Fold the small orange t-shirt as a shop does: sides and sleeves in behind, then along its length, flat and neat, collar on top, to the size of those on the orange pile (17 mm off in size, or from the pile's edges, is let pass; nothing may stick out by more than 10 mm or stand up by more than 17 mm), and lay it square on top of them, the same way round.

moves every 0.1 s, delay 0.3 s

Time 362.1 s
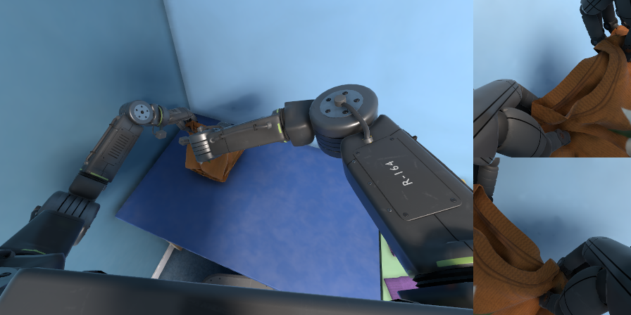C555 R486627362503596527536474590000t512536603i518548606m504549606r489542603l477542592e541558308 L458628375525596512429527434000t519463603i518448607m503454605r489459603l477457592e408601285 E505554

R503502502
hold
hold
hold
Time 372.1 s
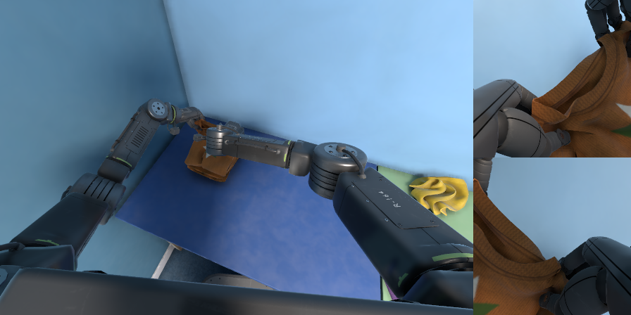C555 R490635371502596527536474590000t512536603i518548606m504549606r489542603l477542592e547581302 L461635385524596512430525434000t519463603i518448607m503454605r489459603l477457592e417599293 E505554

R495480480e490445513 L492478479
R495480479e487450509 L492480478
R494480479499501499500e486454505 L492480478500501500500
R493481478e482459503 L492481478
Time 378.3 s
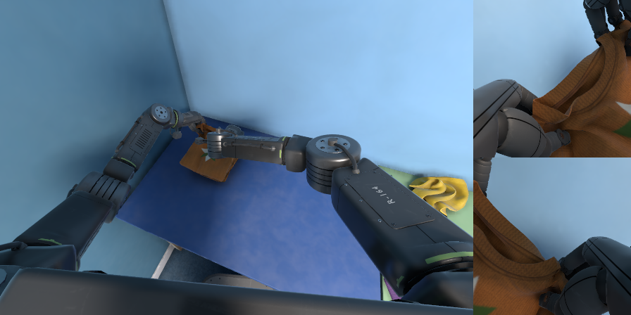C555 R492644373503597525536476590000t512536603i518548606m504549606r489540603l477542592e542581302 L462644388524597511429525434000t519463603i518448607m503454605r489459603l477457592e423598297 E505554

R504510505e492510493 L505509505
R503506503 L503506503
hold
hold
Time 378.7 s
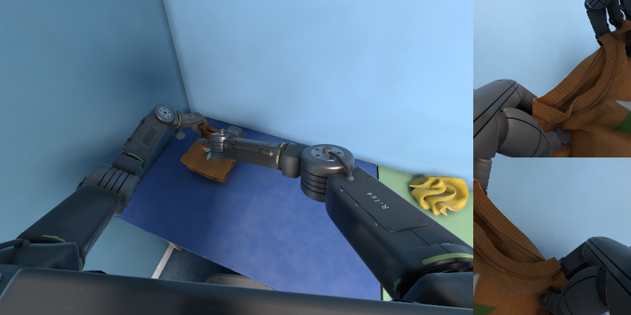C555 R493648376503597525536476590000t512536603i518548606m504549606r489540603l477542592e540584300 L463648391524597511429525434000t519463603i518448607m503454605r489459603l477457592e428596300 E505554

hold
hold
hold
hold
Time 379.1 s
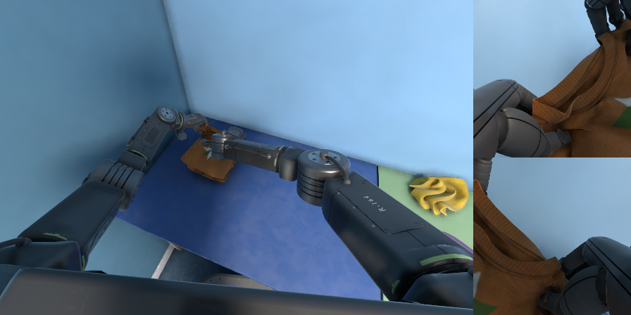C555 R493649377503597525536475590000t512536603i518548606m504549606r489540603l477542592e539585299 L463650391523597512429525434000t519463603i518448607m503454605r489459603l477457592e430595301 E505554

L501498498
L501498497
hold
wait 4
R500499498500499500500 L499498497 B500501498
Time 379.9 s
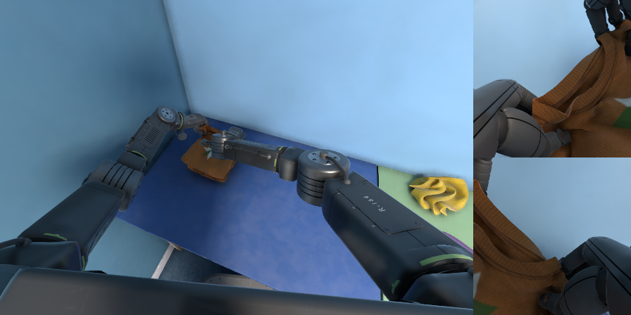C555 R493649377503597525536475590000t512536603i518548606m504549606r489540603l477542592e539585299 L464649391523597512429525434000t519463603i518448607m503454605r489459603l477457592e429596300 E505554

R497499496 L496498495500499500500 B502503495
R494499494500497500500 L492498491500497500500 B504505489
R490500493500496500500 L488499488500496500500 B505507485
R488500491500495500500 L486500486500495500500 B506509482
R487499489500495500500 L484500484500495500500 B506510481
R486499489501496500500 L484499483500496500500 B506509481
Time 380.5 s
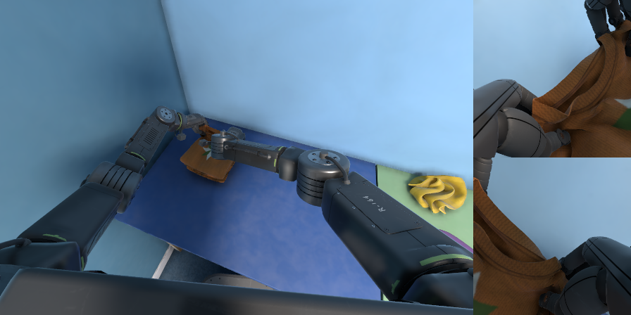C555 R492649376502597525535475590000t512536603i518548606m504549606r489540603l477542592e539585300 L462649390523597512430525433000t519463603i518448607m503454605r489459603l477457592e426598299 E505554

R488499490500496501500 L486499485500496500500 B505507484
R492499491500497501500 L490498487500497500500 B504505489
R496499494m500487494 B502503494
hold
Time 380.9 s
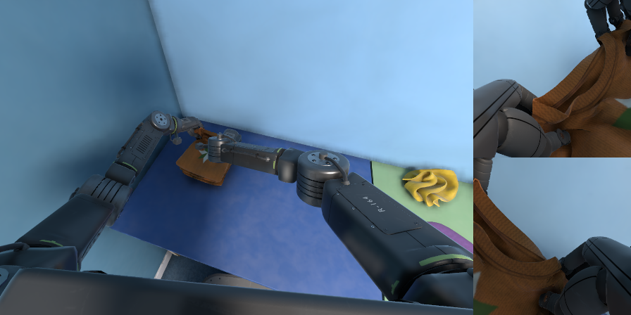C555 R488649373501597526530475592000t512536603i518548606m504549606r489540603l477542592e539586299 L457649386522597513434525429000t519463603i518448607m503454605r489459603l477457592e420602292 E505554

hold
Rl500499500
hold
hold
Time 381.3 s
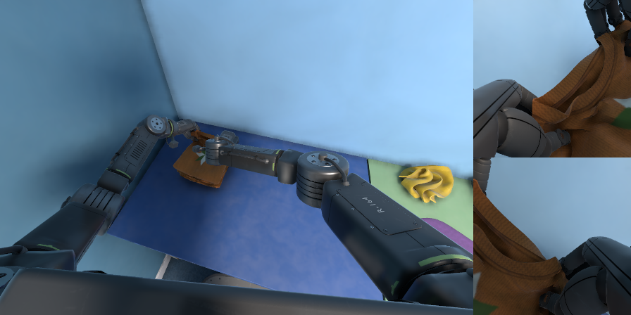C555 R486649372500597525528476593000t512536603i518548606m502549606r489540603l477542592e539586299 L455649383522597513435525428000t519463603i518448607m503454605r489459603l477457592e418603289 E505554

R501499499
hold
Re501503501 L501498498e499503501
R501498499e503505503 Le497507501
Re505508504 Le496511501
Re506510505 L501498499e495514501
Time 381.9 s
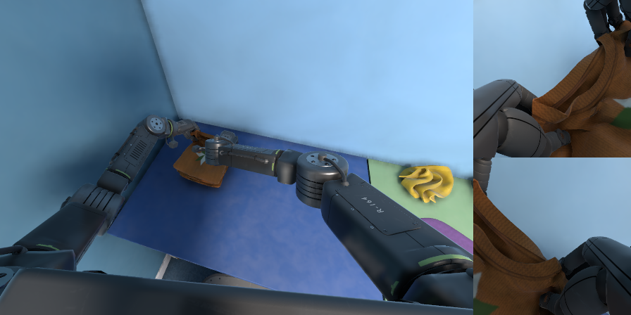C555 R486649372500597525528476593000t512536603i518548606m502549606r489540603l477541592e539586299 L455649384522597513435525428000t519463603i518448607m503454605r489459603l477457592e418603290 E505554

R501498499e507512506 Le494516502
Re508513506 Le493519502
Re508515507 Le493520502
Re508516507 Le493521503
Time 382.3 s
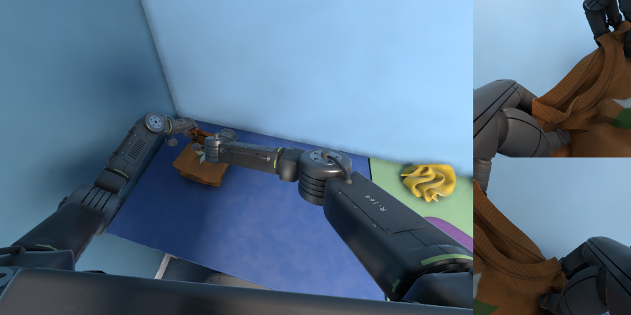C555 R486645372500597525528476593000t512536603i518548606m502549606r489540603l477541592e541585300 L455645383522597513435525428000t519463603i518448607m503454605r489459603l477457592e416603289 E505554

Rt506533480e508516506 L500498499e493522503
Re507517506 Le494522504
Ri498475488e507516506 Le494522504
Re506517506 Le495522505
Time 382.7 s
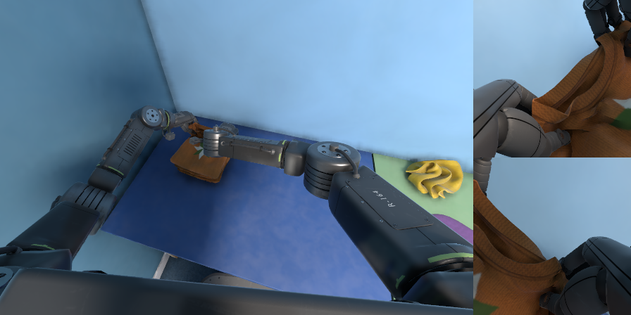C555 R486637372500597526528476593000t512536603i518548606m502549606r489540603l477541592e544581302 L455637384522597513435525428000t519463603i518448607m503454605r489459603l477457592e413601290 E505554

Re505516505 Le495521505
Rt507533479i498474487m503486494e504515505 L501499499e496519505
R501499499e503513504 Le497516505
Rm501486493e502511503 Le498514504
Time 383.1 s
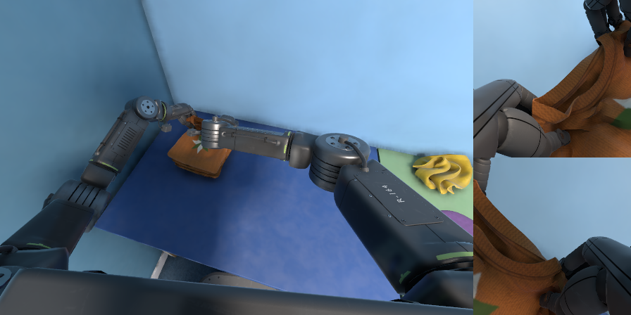C555 R486628372500597526528476593000t511536603i517549607m502549606r489540603l477541592e546577304 L455628383522597513435525428000t519463603i518448607m503454605r489459603l477457592e411599291 E505554

R501500498e501509502 Le499511504
Rr500499499e501507502
Rl500499500 L501500499
hold
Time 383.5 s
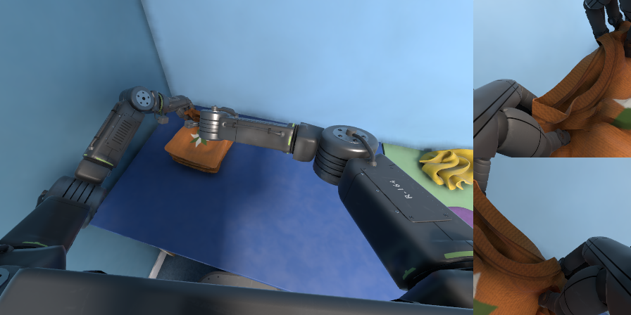C555 R486621372500597525528476593000t512536603i519548607m503549606r489540603l477541592e547574305 L455621384522597513435525428000t519463603i518448607m503454605r489459603l477457592e410597292 E505554

hold
hold
R501501500498500501500 L501500499499500501500
R501501501496500501500e498496501 L502501500497500503500
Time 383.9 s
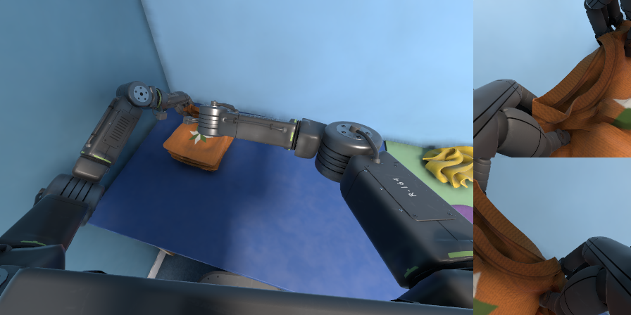C555 R486618372500597525528476593000t512536603i519549607m500548606r489539602l477540592e548572305 L455618384522597513435525428000t519463603i518448607m503454605r489459603l477457592e410595292 E505554

R501502502494500502500e497493502 L502501502496500504500
R502502503493500502500 L502502503494500505500
R502503504492500503500e496490503 L502503503493500506500
R502504503491500503500e495490503 L503504503493500507500
R503504503490500503500e495490503 L503504503492500508500
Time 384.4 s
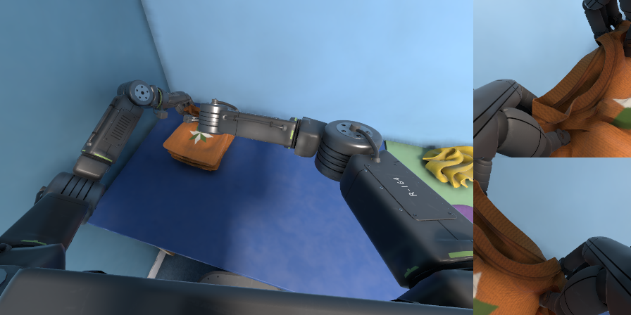C555 R486618372499598521529480594000t512536603i519549607m500548606r489539602l477540592e547570306 L455619384520597511435521427000t519463603i518448607m503454605r489459603l477457592e411594294 E505554

R503504503490500503500e495492502 L503504503492500508500
R503504503489500504500e495495501 L503504503492500508500
R502504504489500504500 L503504503492500508500
R502504503489500504500 L502505502492500508500
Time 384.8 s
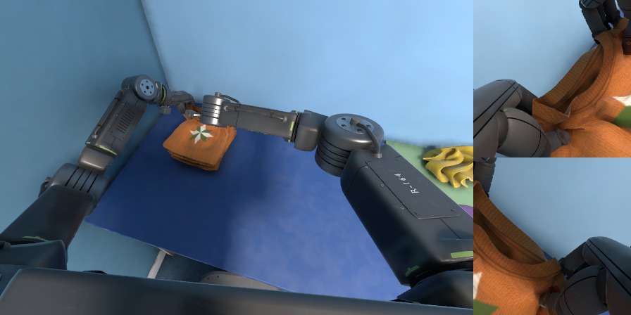C555 R486620373496599512529490595000t512536603i519549607m500548606r489539602l477540592e546567307 L455620385513599503433511426000t519463603i518448607m503454605r489459603l477457592e414591298 E505554

R502505502490500503500 L502505502492500508500
R502505502490500503500i497474487 L502504502492500507500
R502505501491500503500 L502504501493500507500e512485514
R502504501492500502500 L502504501494500506500e510485512
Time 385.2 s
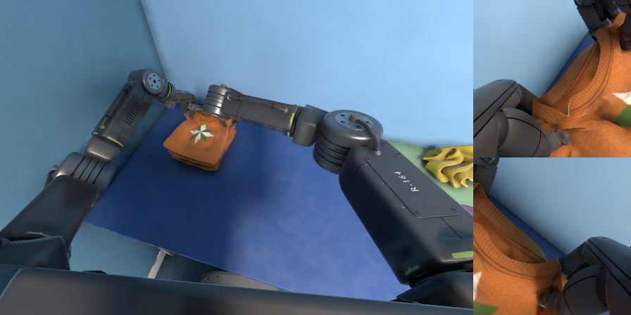C555 R486621374492600500529502596000t513537603i519549607m500547605r489539602l477540592e544567307 L456622386505600494433499426000t519463603i518448606m503454605r489459603l477457592e417588302 E505554

R501504501493500502500 L501504500495500505500e506486510
L501503499496500504500
L501503499
hold
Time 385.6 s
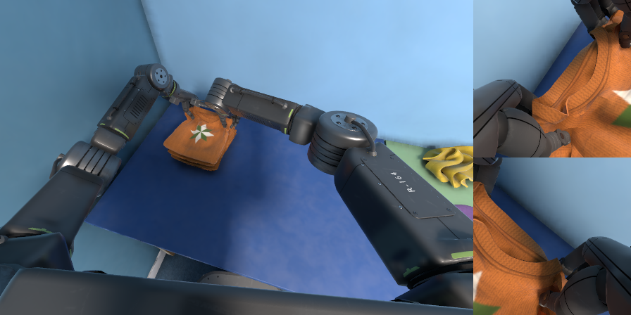C555 R486623375489599491529512595000t513537603i519549607m500546605r489539602l477540592e542567307 L456623387498599487433489426000t519463603i518448606m503454605r489459603l477457592e420583306 E505554

hold
hold
hold
hold
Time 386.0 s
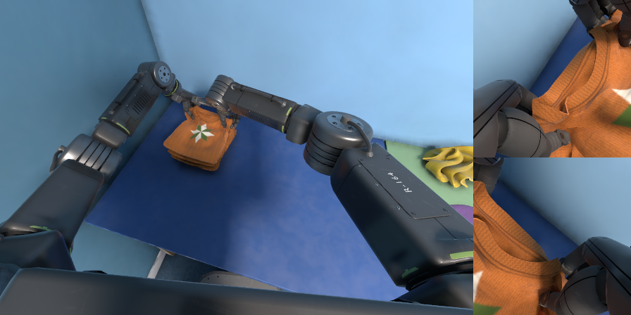C555 R486623375488599488529515594000t513537603i519549607m501546605r489539602l477540592e541567307 L456623387495599484434485427000t519463603i518448606m503454605r489459603l477457592e421582307 E505554

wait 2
R502500500499500500500t505528483i498478490m503492496r500503501l499503501 L502501500499500500500t499472483i499522490m501507496r500498500l499498500
R502500502498500501500t502507496i499495497m503504499r499512502l497512502 L502501501498500501500t496493496i499506497m501494500r500489501l498488502
R502500503t500480502i500515499m501516500r499525502l499526501 L503501502t494520502i501487500m500479501r499474501l499475501e505491505
R503501503t500470502i500519499m501522500r500528500l502528499 L503501502t494530501i503481499m500476500r500475500l501473499
R502501503t500467501i499523498m501520500l502519498 L503500502t494533501i502480499m500480500r501484499
R502500502t500474498i499513499r501510498l502510498 L503500501t496526498i501489499m500491500r501491498l501491498
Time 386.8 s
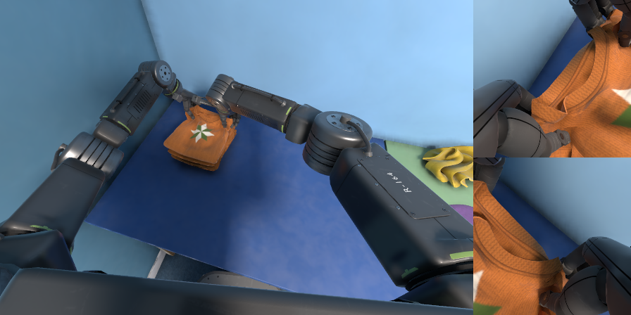C555 R487623376488598486529517594005t513534603i518552606m503552605r488551604l474553594e540567307 L456623387495598482434483427007t517466603i516445606m503447605r489447604l475445594e422581308 E505554

R502499502t500483497i500505500m501506500r501504499 L503499501t498513498i500497500m500495500
R502500502t500498499m500503500 L504500501501500499500t500499500
R503500502t500511501i500495500m500497500r500496500l500496500 L504500502502500499500t501489501i499505500m500502500r500503500l500504500
R502500502501500499500t501527500i500487499m500493499r500494500l500494500 L503500502502500498500t502475499i499512499m500507499r500505500l500506500
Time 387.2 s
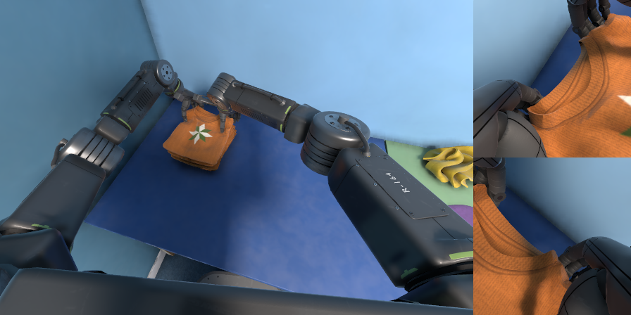C555 R487624377488598486529517594060t513499603i517573605m503571605r489571602l477573592e539567306 L457624388494598482434483427059t511500603i518427605m503429605r489429602l477427592e422579309 E505554

R502500502502500499500t502538494i500481497m500489498 L503499501503500498500t503464493i500518497m500511498
R502500502503500499500t502532492i500482497m500489498r500494500l500495500 L503499501i500517497m500512498r500507500l500506500
R502500503t501516495m500490499r500490500l500491500 L503499501502500498500t501487496m500510499r500510500l500510500
R502500503503500500500t500499501i500496500m500492500r500488500l500488500 L504500502502500499500t500502501i500504500m500507500r500512500l500511500
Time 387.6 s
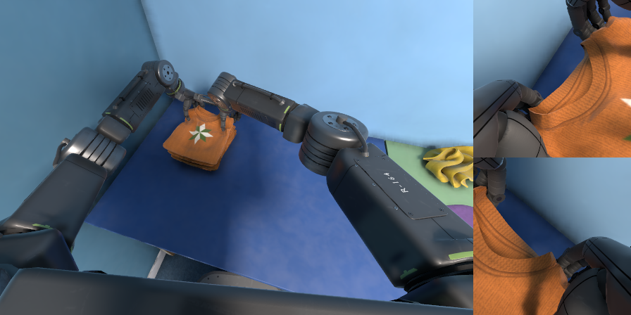C555 R487624378488598486529516594028t513522603i518560604m504565604r489567602l477568592e538567306 L458624389496599484434485427028t513477603i517439604m503435604r489433602l477432592e423579309 E505554

R502500503t499493503i500499501m500495501r500489500l500489500 L504500502502500499500t499506503i500502501m500505501r500510500l500510500
R502500502503500499500t499493503i500500501 L504500502502500499500t499507503i500500501r500507500
R502500502t499494503m500498501r500495500l500495500 L503500501t499506503r500505500l500504500
R502500502t500494502i500500501 L503500501501500499500t499505502m500501501l500503500
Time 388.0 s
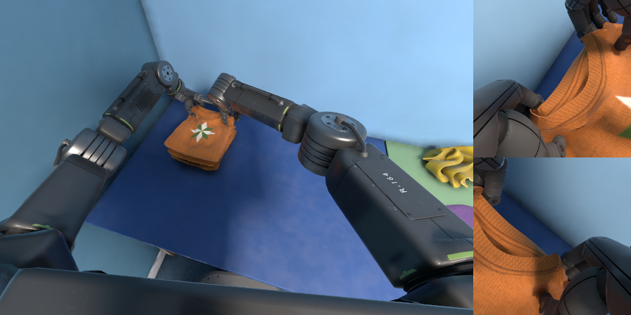C555 R488624379489599489529514595008t514533601i518552604m504554604r489554602l476556592e538567306 L459624390498599486433488426010t514468601i517447604m503445604r489445602l476444592e423580309 E505554

R502500502502500500500r500497500l500497500 L503500501501500499500i500500501r500502500
R502500502m500499500r500497500 L503500501t500504501r500502500l500502500
R502501502t499497501l501498500 L503500501501500499500m500501500r500502500l501502500
Rt499497501 L503500501r500502500
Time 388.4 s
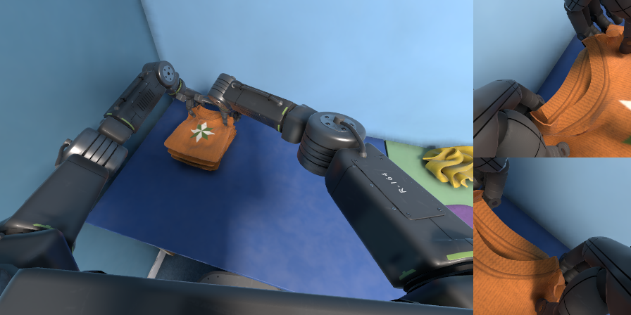C555 R488624380490599491529512595012t514528603i518552605m504553605r489549602l476551592e538567306 L459624391499599487433490426014t513473603i517447604m503447605r489450602l476448592e424580309 E505554

Lm500501500l500502500
hold
hold
hold
